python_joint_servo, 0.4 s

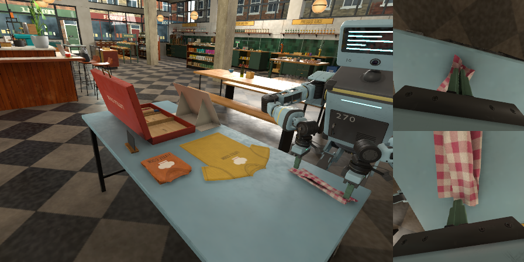R joints 106 27 -89 98 77 -86 -19, 500 -97 22, 0 1 -100, 100 1 0, 0. L joints 112 30 -95 91 -98 81 -27, 540 138 25, 1 0 -100, 100 1 1, 3. Torso joints 361. Base. Camera 1462 234 588, -59 -69 -41, -77 64 4
right.servo_j([1.850, 0.479, -1.548, 1.715, 1.336, -1.504, -0.336])
right.gripper.move(0.000)
left.servo_j([1.958, 0.523, -1.663, 1.594, -1.705, 1.409, -0.474])
left.gripper.move(0.003)
torso.move(0.361)
base.move(0.000, 0.000, 0.000)

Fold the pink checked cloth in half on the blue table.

right.servo_j([1.845, 0.478, -1.551, 1.712, 1.330, -1.499, -0.337])
left.gripper.move(0.000)
